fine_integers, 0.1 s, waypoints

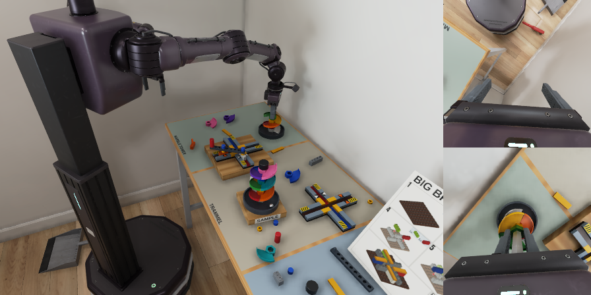R 631 -366 96, -1 -1 -100, -95 -33 1, 28. L 460 220 131, 0 0 -100, 0 100 0, 110. Base. Camera -476 -886 797, 65 48 -59, 58 -81 -2
63054,-36620,9629,25521,-18184,-38,2757,46030,21974,13148,16,-31402,18,11000,0,0,0

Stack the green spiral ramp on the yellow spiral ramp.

63073,-36634,9684,25526,-18187,-29,3960,46013,21912,13172,21,-31412,19,11000,-11,9,-2
